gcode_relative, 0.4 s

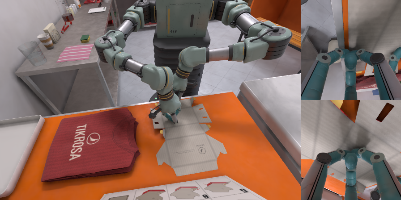R 562 -20 15, 7 27 -96, -96 -23 -13, 6, tips 0 -5 141, 7 4 145, 17 -9 108. L 445 -51 16, 20 -33 -92, 72 69 -10, 6, tips 0 4 142, 8 -7 146, 17 10 108. Base. Camera 943 -43 571, -66 -14 -74, -12 99 -8

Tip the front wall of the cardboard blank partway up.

T1 G91 G1 X0.0 Y0.0 Z0.0 A0.0 B0.0 C0.0 S13.0
T1 M100 (index) -2.0 -1.1 0.0
T2 G91 G1 X3.3 Y0.1 Z3.0 A0.0 B0.0 C0.0 S6.7
T2 M100 (index) 3.5 6.5 1.5
